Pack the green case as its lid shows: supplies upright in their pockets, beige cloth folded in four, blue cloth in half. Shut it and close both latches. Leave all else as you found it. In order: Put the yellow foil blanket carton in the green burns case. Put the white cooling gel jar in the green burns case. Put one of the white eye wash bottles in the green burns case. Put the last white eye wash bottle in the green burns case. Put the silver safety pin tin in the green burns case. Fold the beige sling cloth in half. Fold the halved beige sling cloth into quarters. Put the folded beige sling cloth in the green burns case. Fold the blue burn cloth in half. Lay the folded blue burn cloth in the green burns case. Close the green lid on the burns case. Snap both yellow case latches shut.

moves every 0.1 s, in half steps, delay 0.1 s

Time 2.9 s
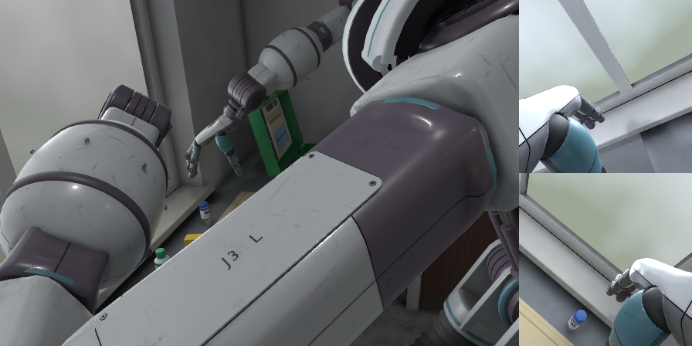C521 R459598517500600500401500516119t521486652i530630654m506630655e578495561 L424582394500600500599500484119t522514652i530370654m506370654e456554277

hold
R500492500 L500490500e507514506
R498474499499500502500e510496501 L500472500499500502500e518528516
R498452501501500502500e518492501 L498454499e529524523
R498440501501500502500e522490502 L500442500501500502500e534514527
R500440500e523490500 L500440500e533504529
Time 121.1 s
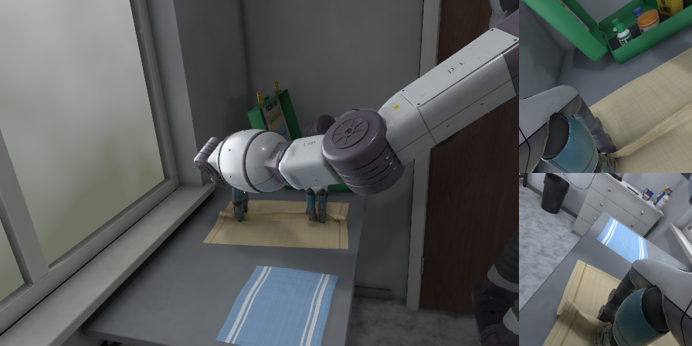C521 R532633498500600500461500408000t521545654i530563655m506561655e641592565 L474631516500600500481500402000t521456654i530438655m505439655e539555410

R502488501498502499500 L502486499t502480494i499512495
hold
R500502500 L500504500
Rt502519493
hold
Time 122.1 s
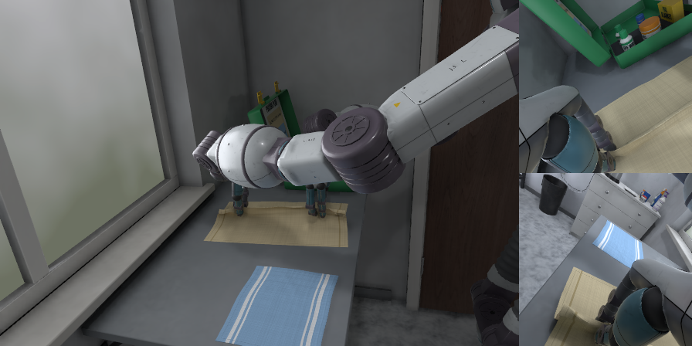C521 R532628498500600499461499408000t521546654i530562655m506561655e641591565 L474627516500600500481500402000t521454654i530436655m506439655e538554409

hold
hold
hold
R505480510502500499500t503523492i498485494m500493496 L505482512502502501500t502478492i498516493m501507496
R509458519505500497500t504534486i498478490m501490494 L510458524506502500500t504467486i498523489m501510494
R508440529507502498500t505539482i498475487m501488493 L511438534509500498500t505462483i498527487m501512493
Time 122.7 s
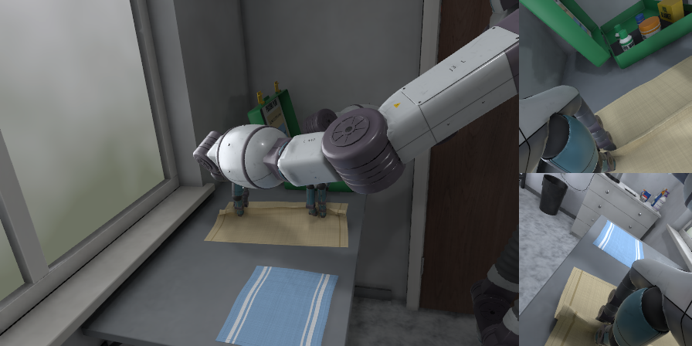C521 R533627499500600500461500408000t521546654i530562655m506560655e641591566 L474626517500600501481501402000t521454654i530436655m506439655e538554409

R511436532509504496500 L514438537509500498500e491484502
R511432532509504496500 L515436542509502498500e491482504
R511432532509502496500i498475488 L513432539509502498500e490484505
R511434532510502495500 L515434540511502497500e493490508
R510432530510502495500 L513432539511502497500e493488508
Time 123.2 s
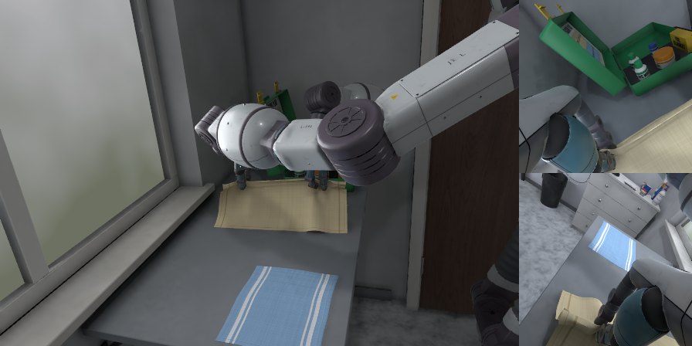C521 R535611507501600507458507409000t520547653i530562654m504560654e639585574 L477610526500600508480508402000t522453654i531436655m506440654e536550409

R506434523510504495500 L509436532511502497500e494488505
R504450509510504495500 L506452514511502497500
R492482479509502496500 L495486482509500498500
R482514449507500498500 L484514449507500498500
R476530433 L478532433505500497500
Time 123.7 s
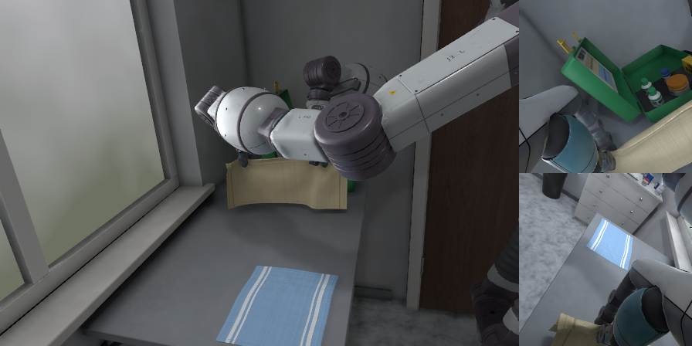C521 R537595511505598517456517412000t520547653i530561654m504559654e631579577 L480594533502598518479518404000t521453654i531436655m506440654e535548408

R477528431504500499500 L477530431504500499500
R478524433504500499500e465514448 L478524433504500499500
R480526434504500499500 L480526434
R480528434 L479528436502498499500
R479526436502500501500 L480530434504498499500e509508461
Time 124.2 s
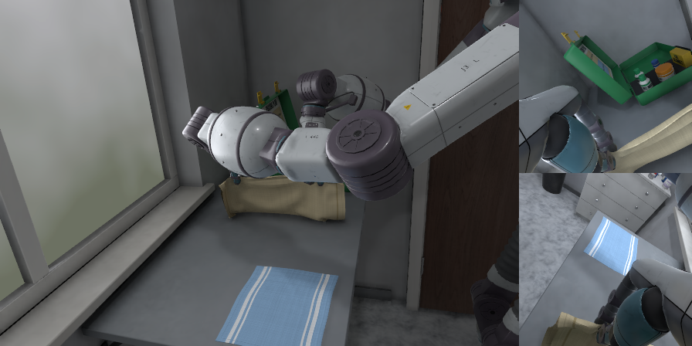C521 R531602495507598520457521412000t520547653i530561654m504559654e622583564 L474601517504598522479522405000t521453654i531436655m506440654e538553397

R479532437504500499500 L479534436504500499500
R478534439504500499500 L478534439504500499500
R481538442504500499500 L483538445
R484540447 L485540445502500499500
R484540449504500501500 L484542447505498497500
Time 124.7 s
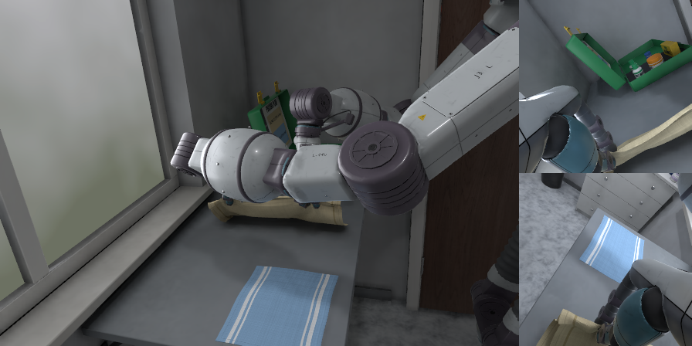C521 R525612477509597524457526413000t520547653i530561654m504559654e614585552 L468610499504597526480526406000t521453654i531436655m506440654e541556389

R485544452506500500500 L485546452507498498500
R486546456507500498500 L486548456506500500500
R489544459507500498500 L487546461506500500500
R490544464506500500500 L487544465507498498500
R491542468506500500500 L491542468507498498500
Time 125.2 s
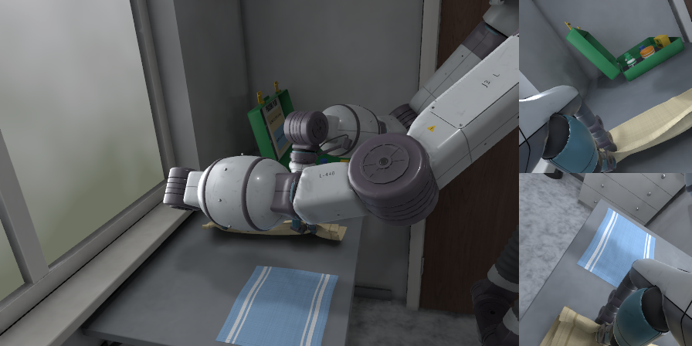C521 R521622466511595529458531415000t520547653i530561655m504559654e608585541 L464621487505595531481531407000t521453654i531436655m506440654e545560388

R492538471506500500500 L494540471507500498500e502506509
R494532477506500500500 L494534477504500499500
R496518486 L493518488
R499506496 L499506496500500500500
hold
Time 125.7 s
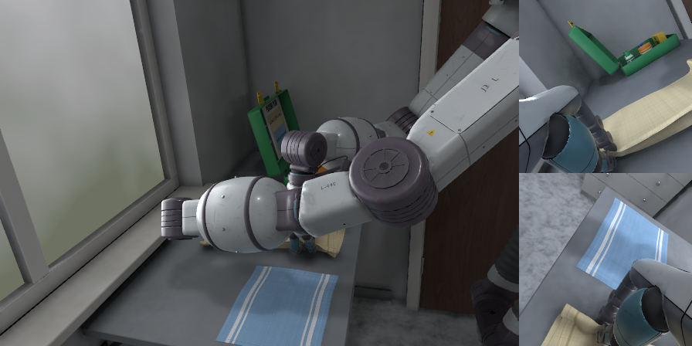C521 R519632458512593535458537417000t520547653i530561655m504560654e605586534 L461631480507593537482538409000t522453654i531436655m506440654e545562390

L502504501
hold
hold
R498498499
R496498501
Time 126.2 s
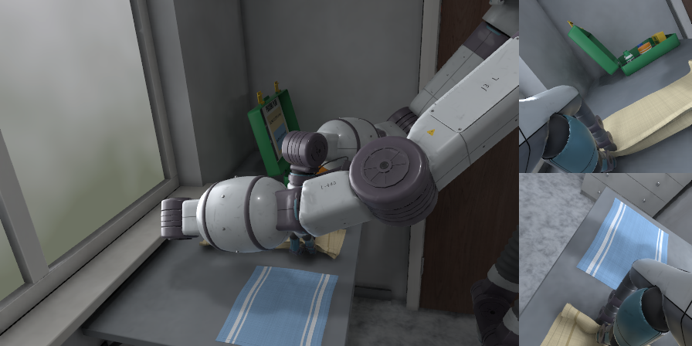C521 R519632458512593535458536417000t520547653i530561655m504560654e606586534 L462631480507593537482537409000t522453654i531436655m506440654e545562390

hold
hold
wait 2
R500498500t506533485i498479490m503492495 L500502500t504468485i497524489m501508495
R499498498498500499500t503512494i500503500m501506499 L499498498t502488494i498504497m500492499
R497498495496500501500t502483500i500524501m501527501 L497496495496500501500t500516500i499477501m500475501
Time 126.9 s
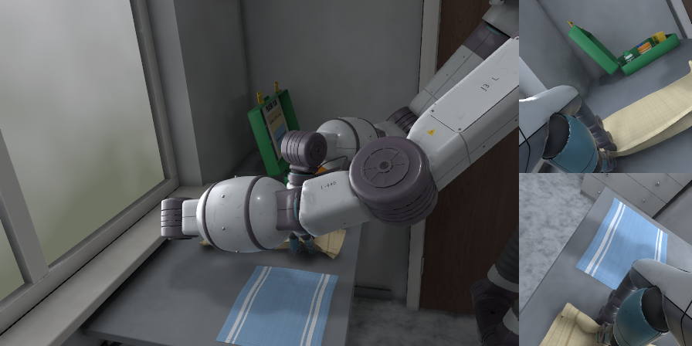C521 R518632458512593535458536417000t520547653i530561655m504560654e605586534 L462631480507593537482537409000t522453653i531436655m506440654e545562390

R496496491493500502500t501471500i499532500m501530501 L496496491493500502500t500527500i499469499m500469502
R498496487493500502500t501468501m502523500 L496496486493500502500t500531501i500469499m500477501
R496500484493500502500t500483500i499516499m501515500 L495498482491502502500i500485499m500485500
R494502479491500504500t500496500 L494502479489502501500t500514500
R490500478488500505500i500504500m500504500 L492504477489500501500t500511500
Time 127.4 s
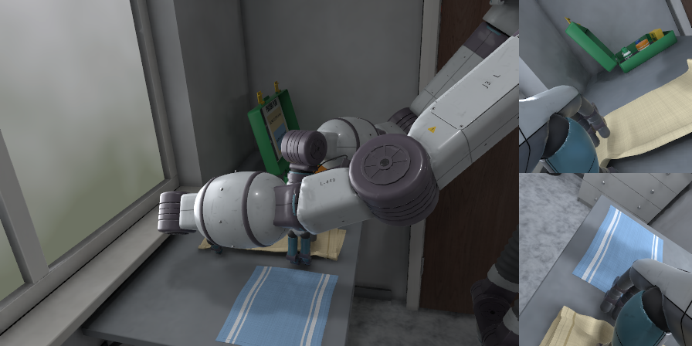C521 R518631456510595530458532415050t521521653i530592655m506590654e606586533 L461629477505594532481533407046t522474653i530405654m506410655e544560388

R490498476489500503500m500501500 L491502474489500503500
R492496477489500503500 L491500474489502503500
R492494477488500505500 L492498477489502503500t499505501
R493492481488500505500 L494494479489502501500t499500501
R496486486488500505500 L494486484489502501500t500495501
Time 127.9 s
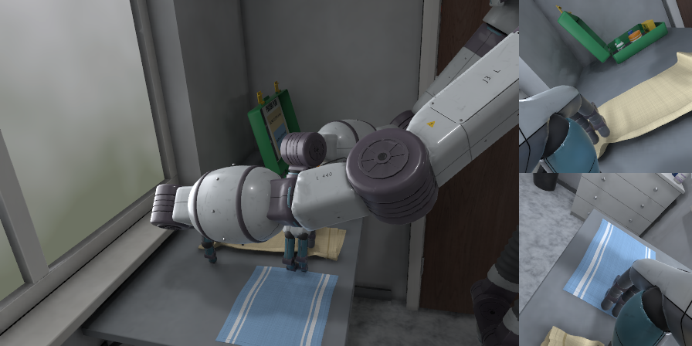C521 R515630449507598519457520412056t521520653i530597655m506596654e607588530 L458629470503598521479521405063t521487653i530403655m506404655e543557385

R498480491491500504500 L495478490489502503500t500494500
R501468504491502504500 L501466502489500503500t500495500
R501454517491506504500 L509456513489496501500e493478473
R496456534493518504500 L518458511490484499500
R490468547493530504500 L527468508492474500500
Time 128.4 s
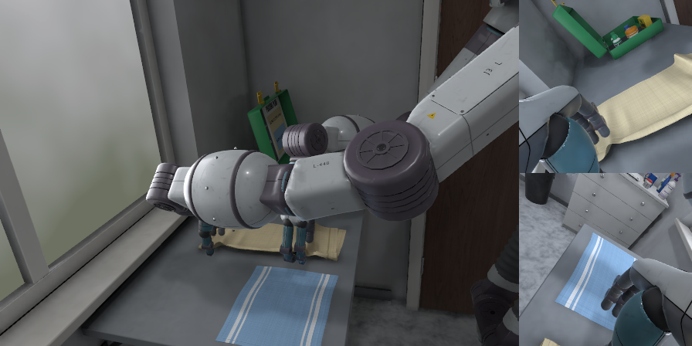C521 R514623448503599510454510412056t521520653i530597655m506596654e610589532 L458622469501599511479511403057t521481653i530403655m506404655e541553381

R487486550495536503500 L533486501496468499500
R486496548498538501500 L534496499498466499500
R482502547499540502500e525510514 L530502496500466500500
R483502545499540502500e516498532 L530502496501466498500
R484500547501538502500e512498529 L532502499501466498500
